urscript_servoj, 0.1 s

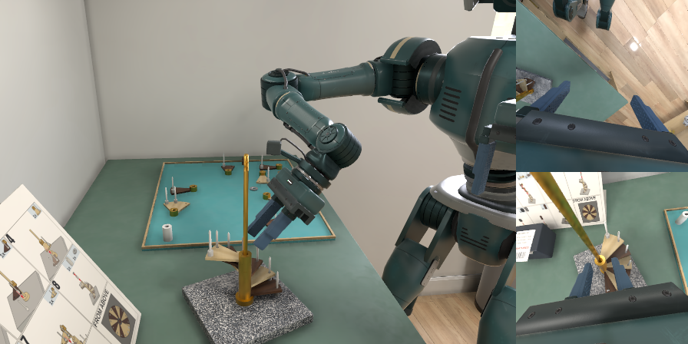R joints 83 32 -95 104 -141 86 98, 562 -149 150, 64 -24 -73, -35 -94 -1, 35. L joints 98 47 -75 117 -76 106 -107, 379 174 292, 0 0 -100, 0 100 0, 110. Torso joints 364. Base. Camera 936 307 504, -59 -72 -37, -78 62 2
servoj([1.4473, 0.5636, -1.6640, 1.8140, -2.4628, 1.5089, 1.7046]) # right
rq_move(174) # right
servoj([1.7021, 0.8175, -1.3096, 2.0365, -1.3237, 1.8450, -1.8753]) # left
rq_move(0) # left
set_torso([0.364])
set_base([0.000, 0.000, 0.0000])

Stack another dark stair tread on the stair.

servoj([1.4789, 0.5861, -1.6150, 1.9213, -2.3943, 1.7034, 1.8182]) # right
servoj([1.7026, 0.8164, -1.3095, 2.0365, -1.3235, 1.8453, -1.8743]) # left
set_base([0.000, 0.000, 0.0001])
